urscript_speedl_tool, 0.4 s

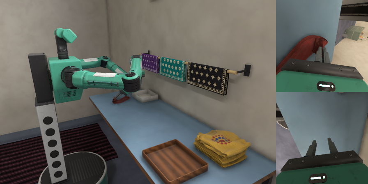R -16 404 1379, 0 100 1, 89 -1 46, 40. L -223 585 1641, -73 68 -13, -67 -74 -11, 4. Base. Camera 637, -1 31 95, 100 3 0

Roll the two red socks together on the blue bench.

speedl(in_tool([0.000, 0.000, 0.000, 0.00, 0.00, 0.00]), a=5) # right
rq_move(162) # right
speedl(in_tool([-0.006, -0.033, -0.005, -0.17, 0.16, -0.15]), a=5) # left
rq_move(240) # left
set_base([0.000, 0.000, 0.000])
